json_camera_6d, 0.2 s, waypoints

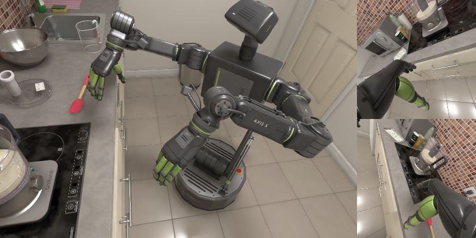R -240 -110 766, -6 68 73, -57 57 -59, 96, tips 15 -12 123, 21 106 124, 4 106 125, -13 107 122, -28 104 102. L -11 127 603, -6 69 72, 82 -38 43, 96, tips 15 12 123, 21 -106 124, 4 -106 125, -13 -107 122, -28 -104 102. Camera 1585, 7 -68 -73
{"right": {"position": [-0.240, -0.110, 0.766], "rotation": [0.817, 0.455, -0.354, -0.573, 0.572, -0.587], "gripper": 0.096, "thumb": [0.015, -0.012, 0.123], "index": [0.021, 0.106, 0.124], "middle": [0.004, 0.106, 0.125], "ring": [-0.013, 0.107, 0.122], "little": [-0.028, 0.104, 0.102]}, "left": {"position": [-0.011, 0.127, 0.603], "rotation": [-0.575, -0.616, 0.539, 0.816, -0.384, 0.433], "gripper": 0.096, "thumb": [0.015, 0.012, 0.123], "index": [0.021, -0.106, 0.124], "middle": [0.004, -0.106, 0.125], "ring": [-0.013, -0.107, 0.122], "little": [-0.028, -0.104, 0.102]}}

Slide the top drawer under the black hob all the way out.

{"right": {"position": [-0.240, -0.110, 0.766], "rotation": [0.817, 0.456, -0.353, -0.573, 0.571, -0.588], "gripper": 0.096, "thumb": [0.015, -0.012, 0.123], "index": [0.021, 0.106, 0.124], "middle": [0.004, 0.106, 0.125], "ring": [-0.013, 0.107, 0.122], "little": [-0.028, 0.104, 0.102]}, "left": {"position": [-0.040, 0.150, 0.645], "rotation": [-0.456, -0.668, 0.588, 0.888, -0.293, 0.355], "gripper": 0.096, "thumb": [0.015, 0.012, 0.123], "index": [0.021, -0.106, 0.124], "middle": [0.004, -0.106, 0.125], "ring": [-0.013, -0.107, 0.122], "little": [-0.028, -0.104, 0.102]}}
